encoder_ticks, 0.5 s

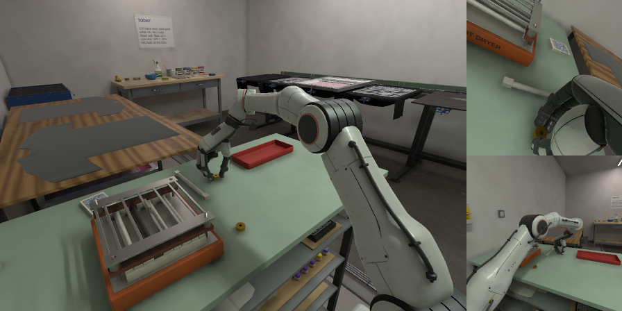R joints 16 42 58 8 95 -120, 737 -58 24, -1 -2 -100, 36 93 -3, 17, tips 22 47 177, 33 85 178, 9 85 178, -14 61 79, -31 60 72. Torso joints 351. Base. Camera 57 355 468, 73 -53 -42, -60 -80 -2
2228,2521,2709,2135,3126,682,17,22,47,177,33,85,178,9,85,178,-14,61,79,-31,60,72,351,0,0,2048

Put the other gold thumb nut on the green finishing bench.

2227,2519,2717,2140,3117,682,1,22,58,173,32,81,176,9,78,175,-14,62,79,-31,59,73,351,0,0,2048
